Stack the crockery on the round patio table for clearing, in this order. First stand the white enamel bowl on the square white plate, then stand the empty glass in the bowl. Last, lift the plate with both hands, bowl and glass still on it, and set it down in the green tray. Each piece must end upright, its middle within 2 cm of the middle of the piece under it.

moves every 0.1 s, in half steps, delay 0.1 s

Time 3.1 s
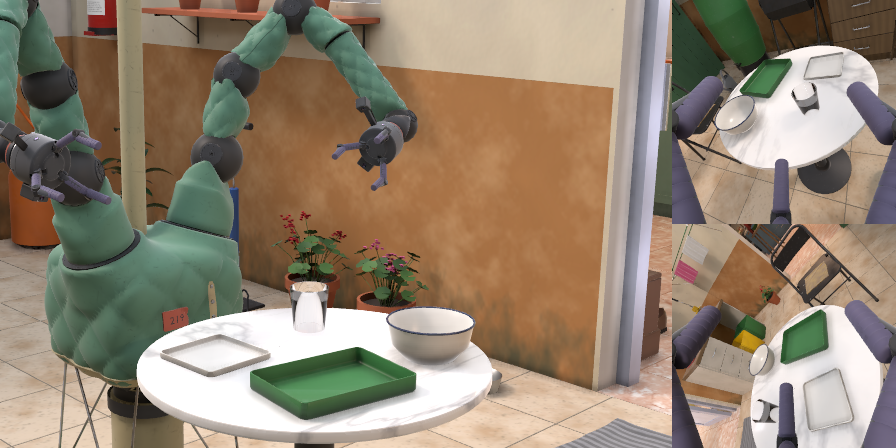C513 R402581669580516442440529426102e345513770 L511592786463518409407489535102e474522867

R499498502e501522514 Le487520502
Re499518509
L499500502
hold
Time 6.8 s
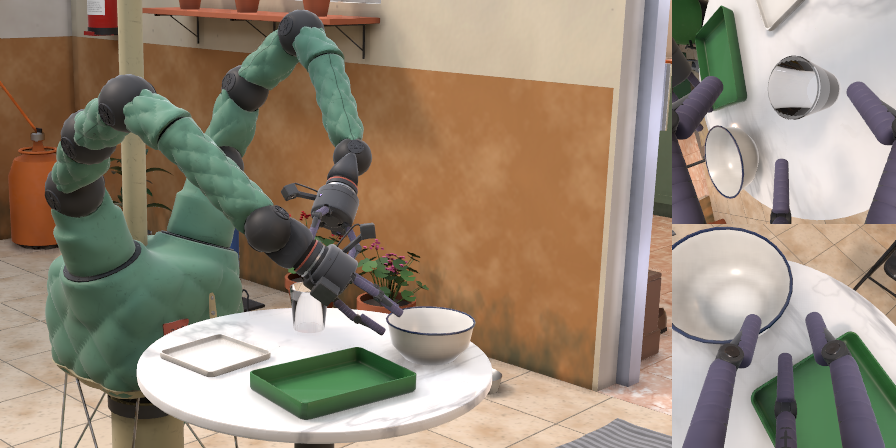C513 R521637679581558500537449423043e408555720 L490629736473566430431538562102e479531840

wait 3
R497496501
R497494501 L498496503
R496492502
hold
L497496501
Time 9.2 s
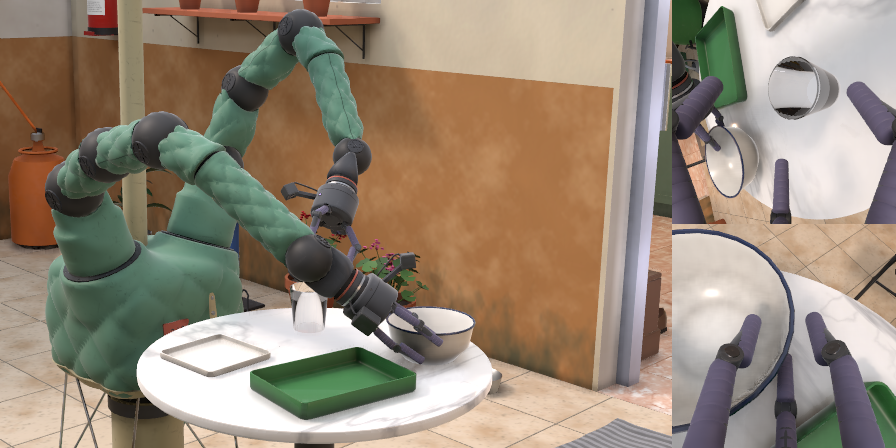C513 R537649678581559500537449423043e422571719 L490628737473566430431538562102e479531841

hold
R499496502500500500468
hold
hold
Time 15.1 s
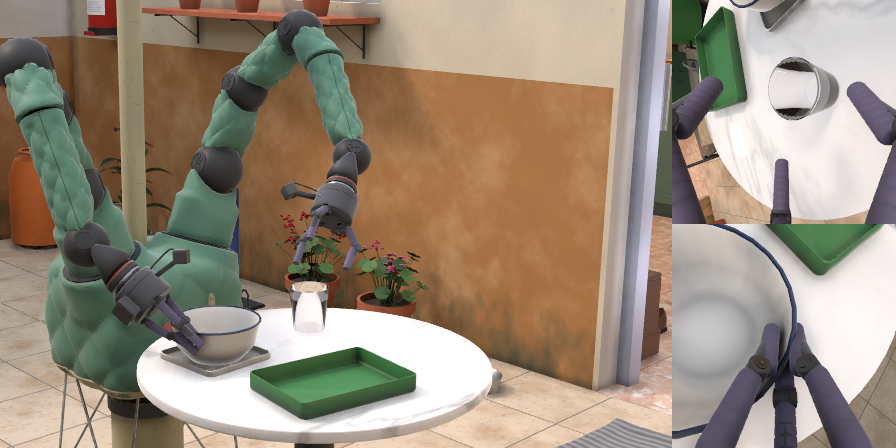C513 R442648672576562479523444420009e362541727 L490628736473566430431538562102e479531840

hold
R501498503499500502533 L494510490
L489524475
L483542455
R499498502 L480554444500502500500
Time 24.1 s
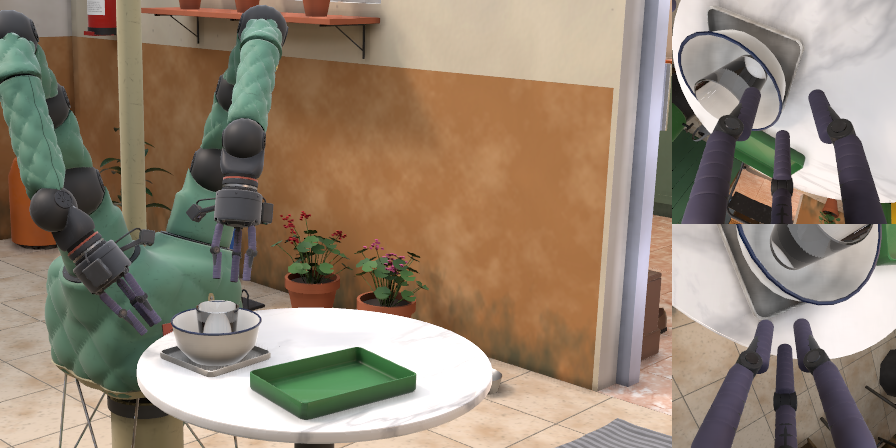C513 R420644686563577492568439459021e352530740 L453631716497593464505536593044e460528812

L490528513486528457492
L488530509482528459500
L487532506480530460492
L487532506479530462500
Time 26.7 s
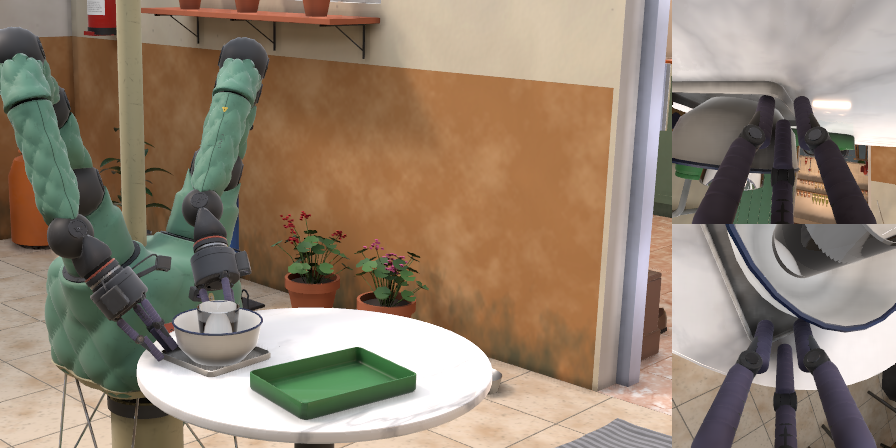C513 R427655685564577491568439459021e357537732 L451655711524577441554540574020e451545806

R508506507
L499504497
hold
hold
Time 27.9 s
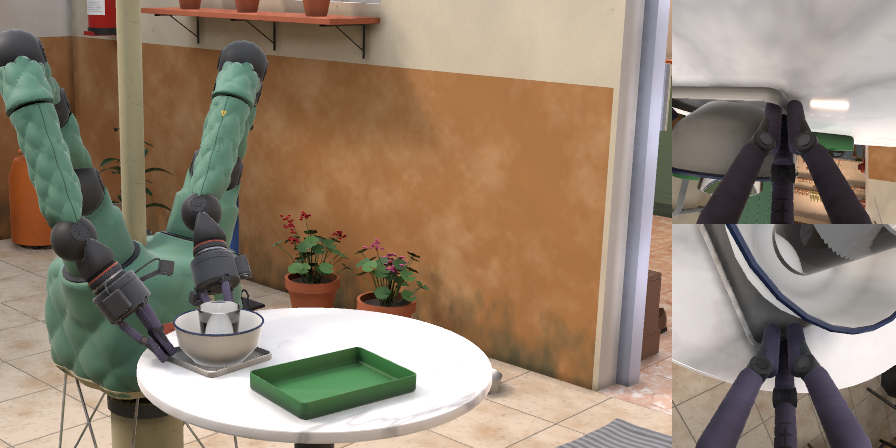C513 R428656685563577489568439459008e358538731 L452656710526576441553540575006e451546805

R514454504 L505454491499506502500
R524442495501500498500 L516438481
R538440488502502497500 L532436470497508501500
R550442479502504497500 L547438460497510501500
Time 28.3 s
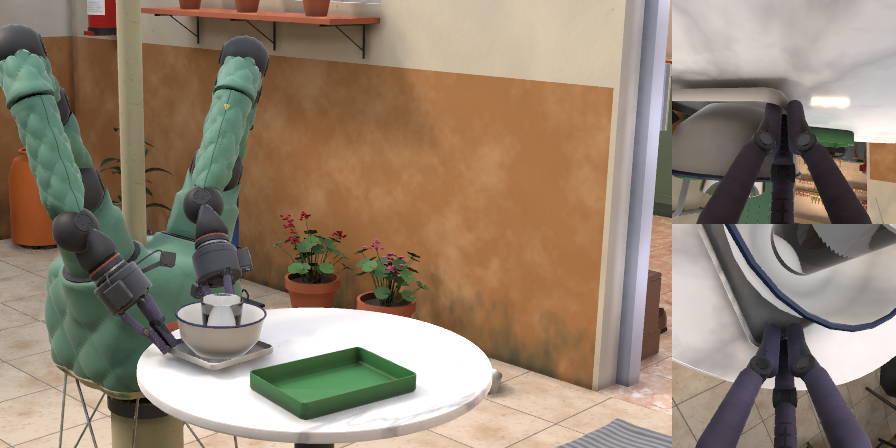C513 R429651684563577489568439459008e358535733 L453652710525577441554539575006e452543806

R565456469502504497500 L565452450497510501500
R579470461502504497500 L577466441497512501500
R590482454501506498500 L588478434497512501500
R597490451501506498500 L596486429497512501500
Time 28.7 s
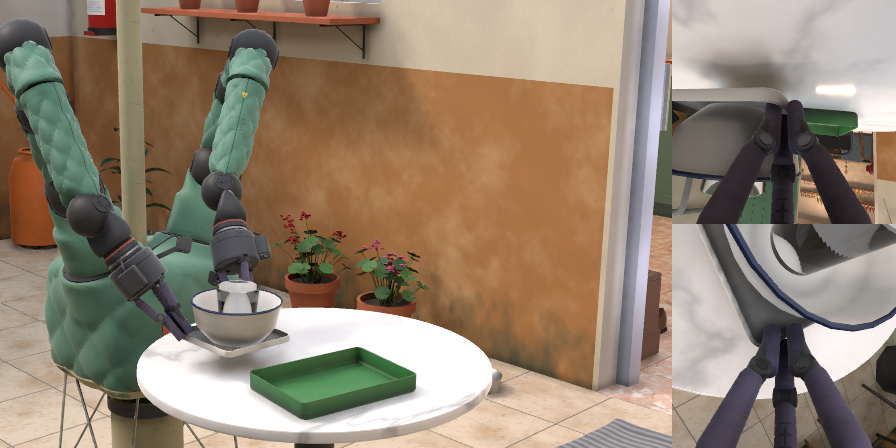C513 R436645680562577487566439457008e361533733 L460645705523577441556539573006e457540805

R598494449501508498500 L599490428496512500500
R599494447502506497500 L599492428495512501500
R599496447502506497500 L599492428496512500500
R599494447500506496500 L600492427496512500500
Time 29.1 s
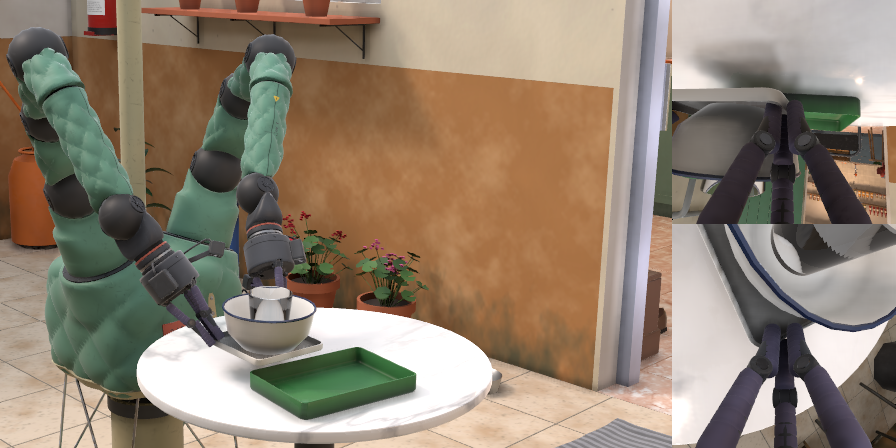C513 R451644670561577484564440453008e370537726 L477645694519578440560539570006e466543799

R597494451499508497500 L596492429496512500500
R593494453499508497500 L591492433496512500500
R587494456499506497500 L584490438496512500500
R577494460499504497500 L573490444496510500500
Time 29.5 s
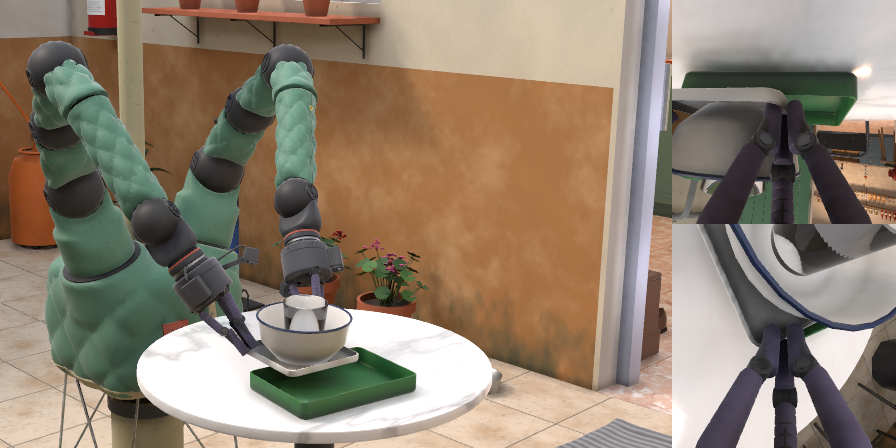C513 R466645661561577481561439450008e379542721 L493645683516578439563539567006e475547792

R565494469501504498500 L560492454496510500500
R551494477 L545492464
R535492488 L526492476
R521492496
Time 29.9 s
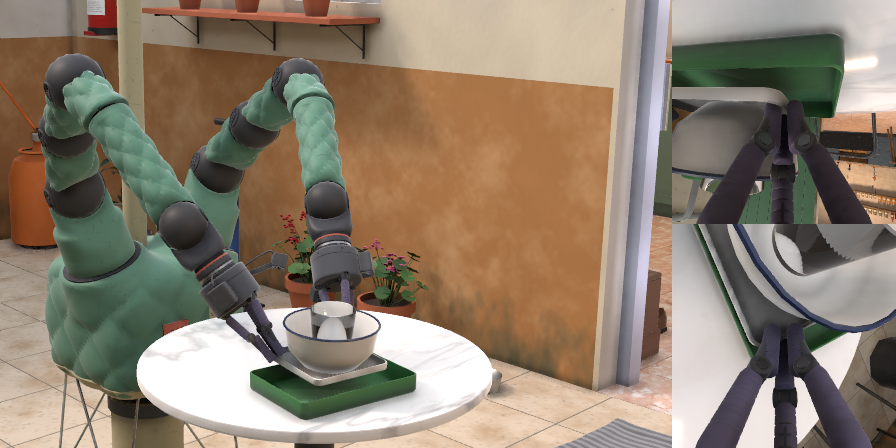C513 R475645655560577479560439448008e387547717 L503645676514578438566539564006e479553788

R511492502499498497500
hold
hold
L494494499
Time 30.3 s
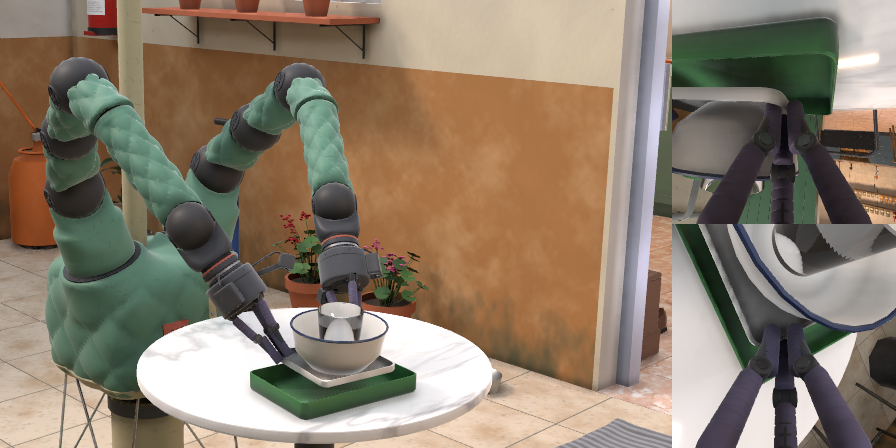C513 R478645653560577478559439447008e388548717 L506645674514577438567539563006e480555787

hold
hold
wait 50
R502502508498498496500 L493502500494502499500
R498512508494498494500 L488512500490502497500
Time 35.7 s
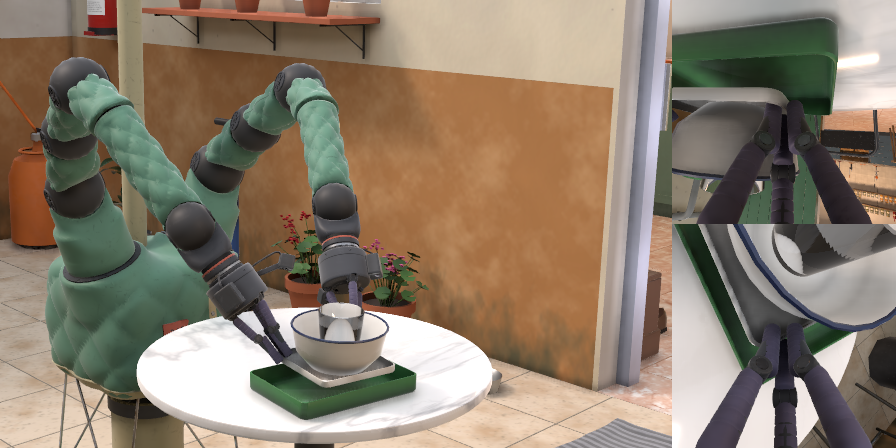C513 R478645653560577478559439447008e388548717 L506645674514577438566539563006e480555787

R496528507494498494500 L487526502490502497500
R497538505 L487536502
R498538503498496496500 L490538501
R499534502 L493534503
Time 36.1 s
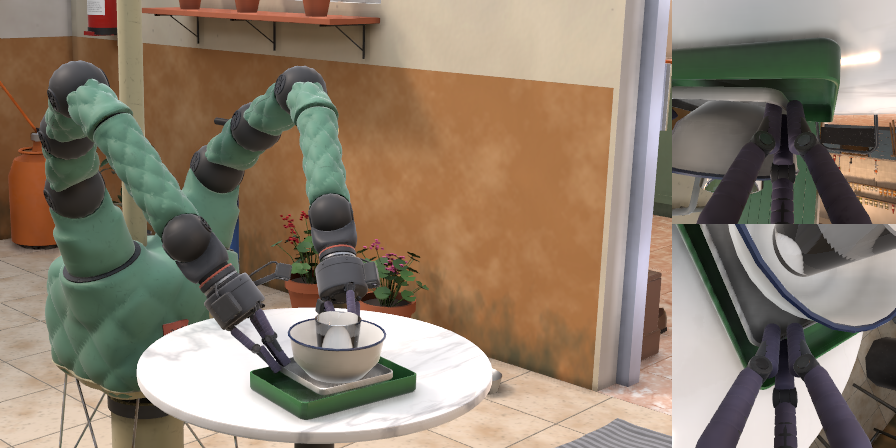C513 R477649654561575476558437449008e388549716 L506649674515575436567540562006e481556787

R499526502 L495528501
R499520502499498497500 L496520502
L496512502
L498504503497502498500
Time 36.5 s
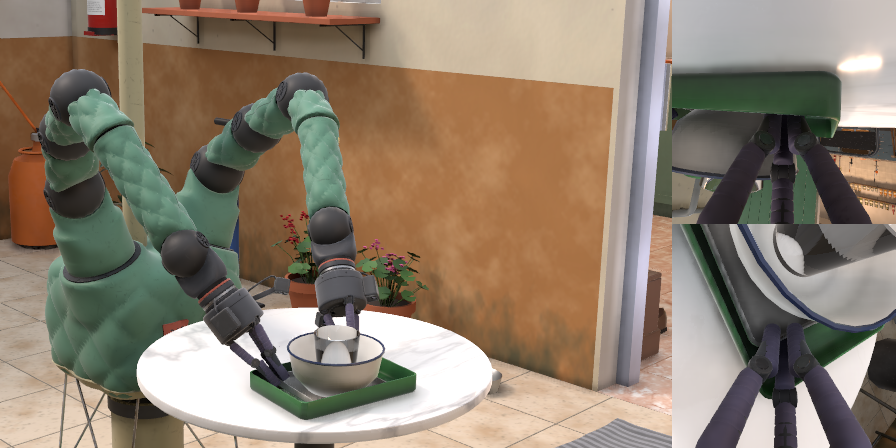C513 R477655654562575476558436449008e389553714 L505655674515575435567541562006e481559785

hold
R500498504
hold
hold
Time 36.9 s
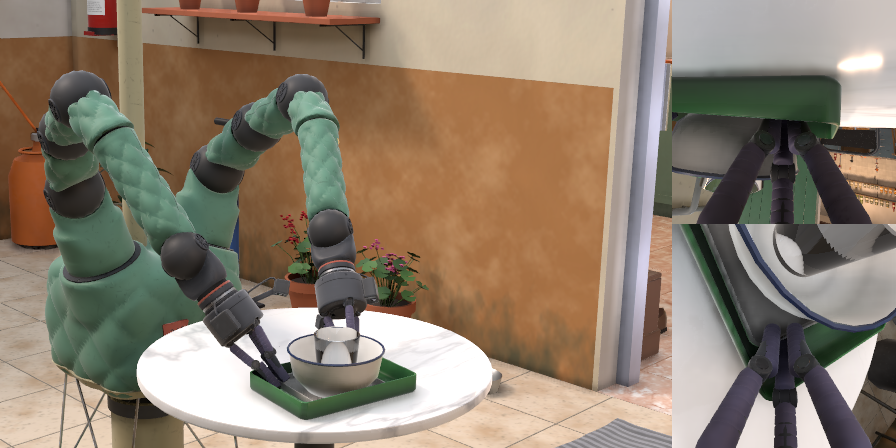C513 R477655653563574476557436449008e389553714 L505655674515574434568541561006e481560785

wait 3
L494500506
hold
hold
L494500506
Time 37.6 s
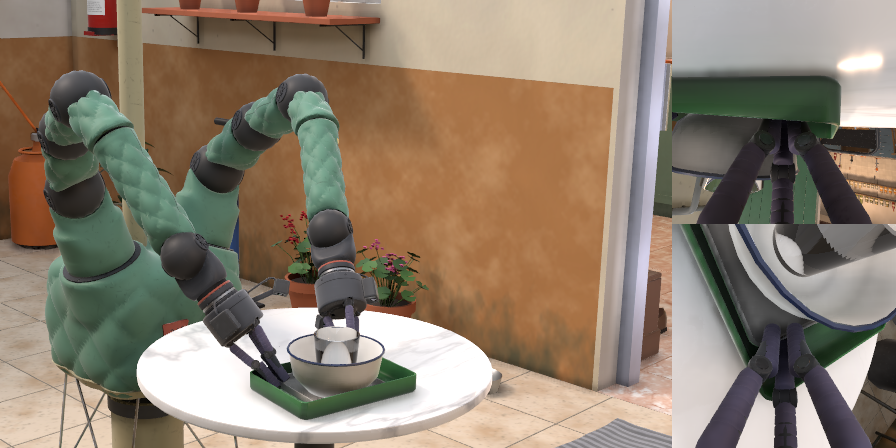C513 R477655654563574476557436449008e389553714 L505655674515574434568541561006e481560785

hold
hold
hold
hold
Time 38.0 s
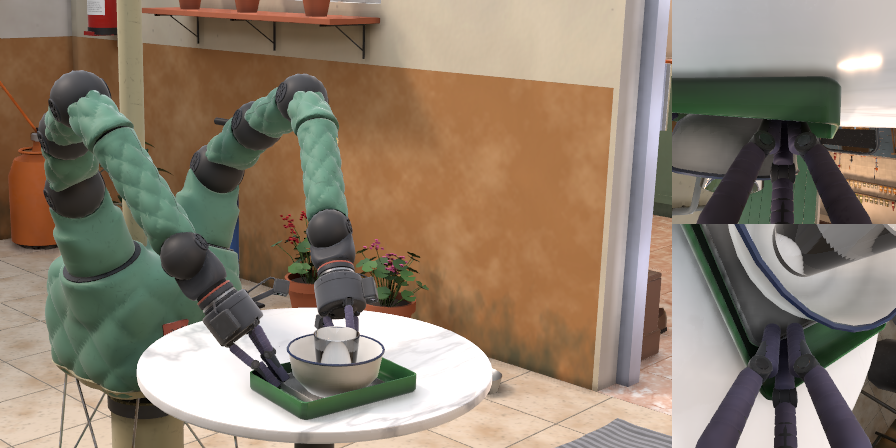C513 R477655654563574476557436449008e389553714 L505655674516574434568541562006e481560785

hold
R501496503500498500512 L495498504499502502512
R501494503
L495496504
hold
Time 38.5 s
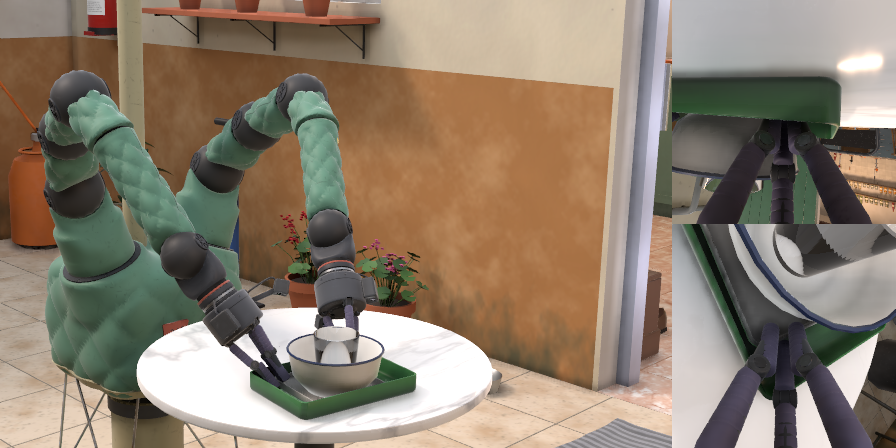C513 R477655654562574476557436449011e389553714 L505655674515574434568541561006e481560785

hold
R497494501 L497498505
R491480504 L496484514
R481462508 L496464523
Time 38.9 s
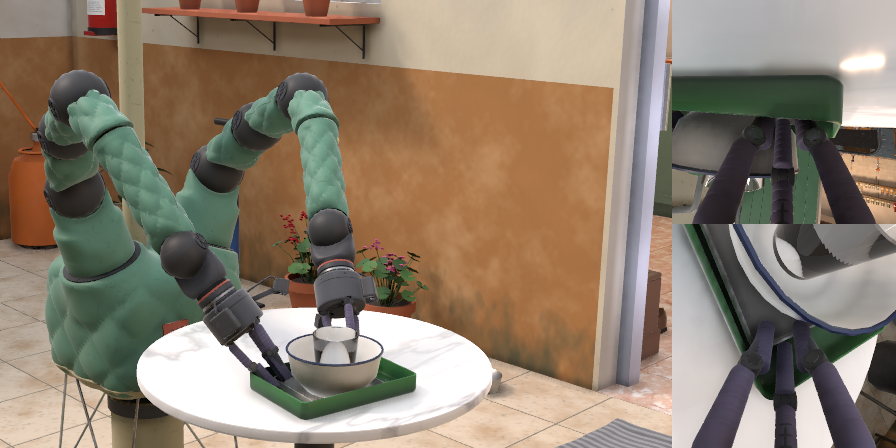C513 R477655654563574477558436450019e389553714 L505655674514574434568541561018e481560785

R468436514 L492438537
R454418519498500499504 L490416552500500500504
R430410523 L487412576
R408412525500500500540 L485414598500500500540
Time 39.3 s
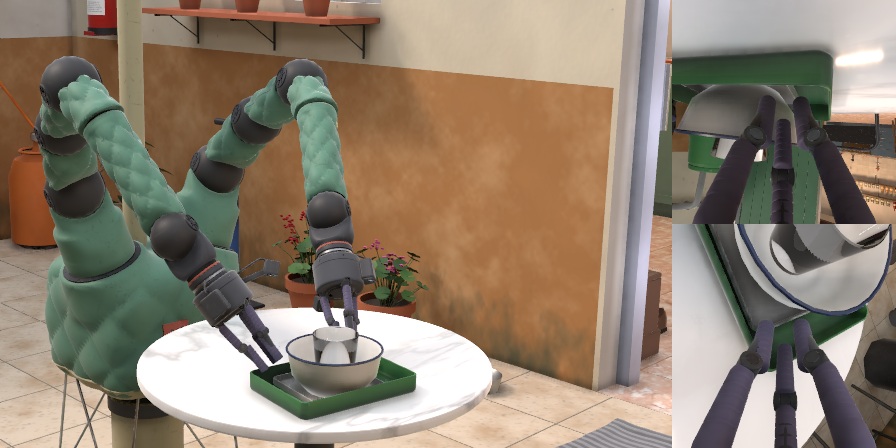C513 R472646655563574476557435450020e384548717 L504646680514574434568541561018e481553790

R394420525500500500540 L484420612500500500540
R392428524502500501540 L485430615500500500540
R408444522502500501540 L488444598500500500540
R430458516502500501540 L490460575500500500540
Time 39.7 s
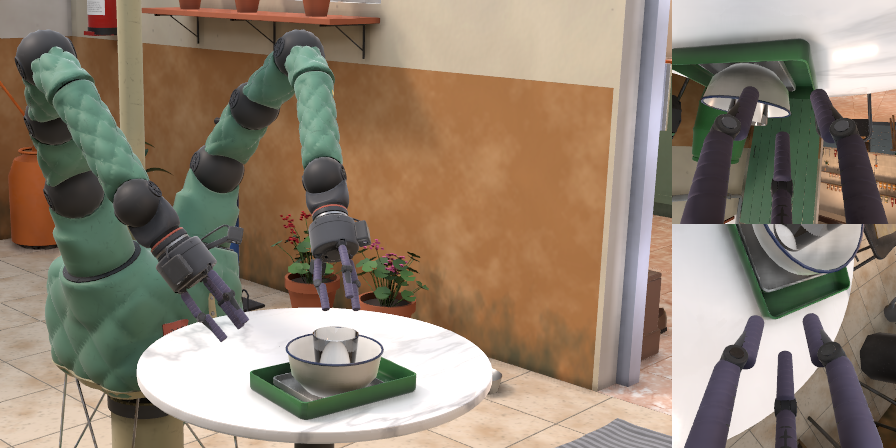C513 R456634659563574476557435450047e372537725 L502634696515573434568541561057e479540805

R457474509500500500540 L493476547500500500540
R478486506500500500540 L495488525502500501540
R492494505500500500536 L498494511502500501532
R498496503
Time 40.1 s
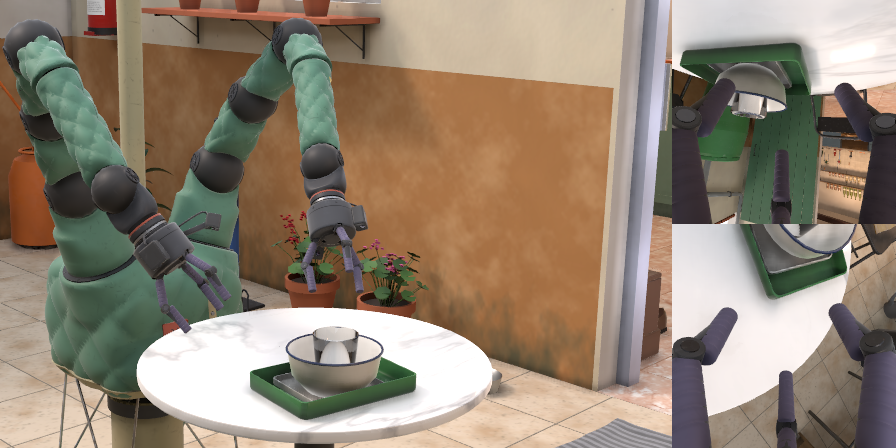C513 R449630660563574476557435450081e366533730 L501630703515573434568541561087e478534813

hold
hold
L498498503
hold
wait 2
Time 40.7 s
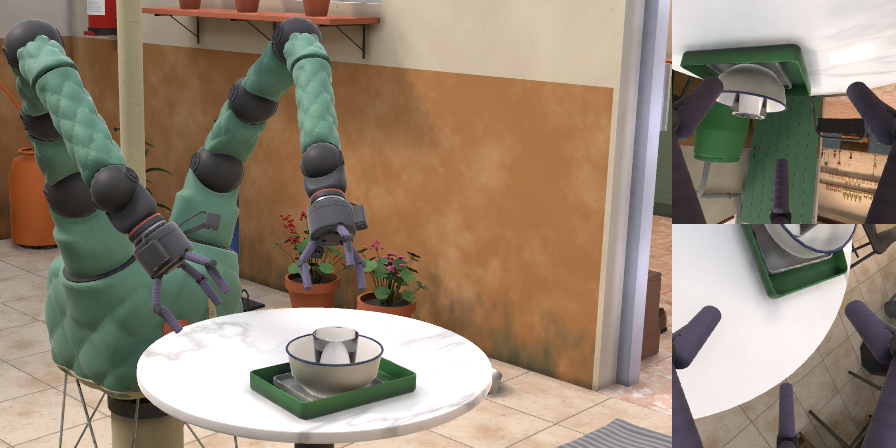C513 R449630660563574476557435450102e366533730 L501630703514574434568541561102e478534813

hold
hold
L501496503
L502496501
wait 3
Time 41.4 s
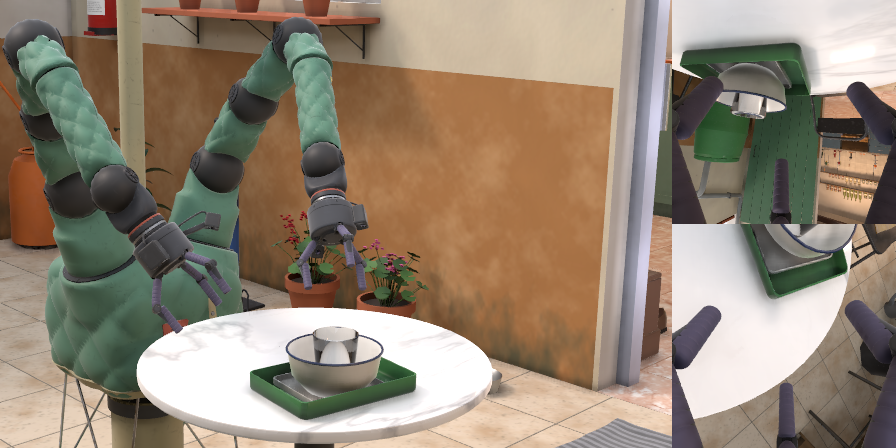C513 R449630660563574476557435450102e366533730 L501630703514574434568541561102e478534813

hold
hold
hold
hold
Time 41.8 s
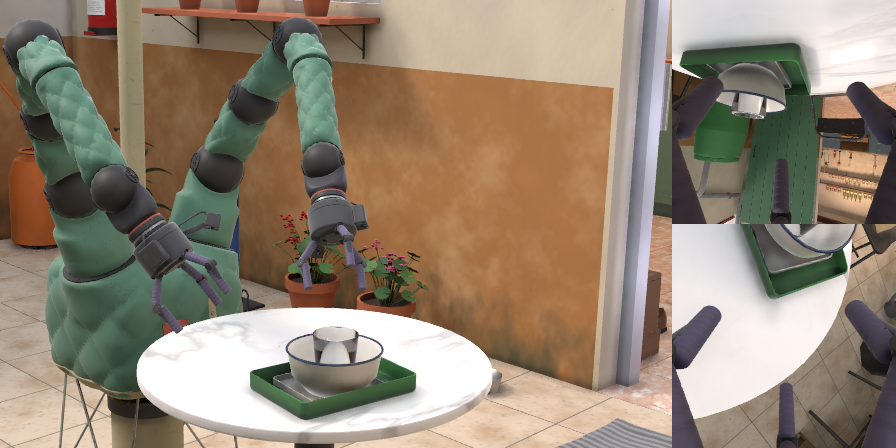C513 R449630660563574476557435450102e366533730 L501630703514574434568541561102e478534813

hold
hold
hold
hold
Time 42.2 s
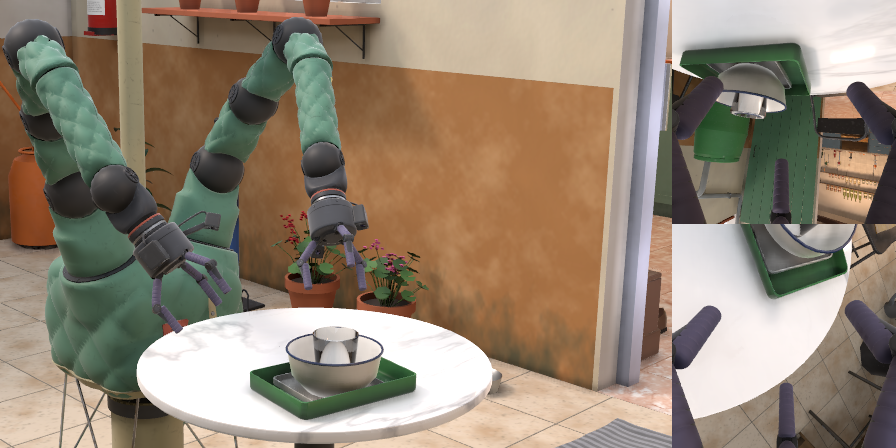C513 R449630660563574476557435450102e366533730 L501630703514574434568541561102e478534813

done
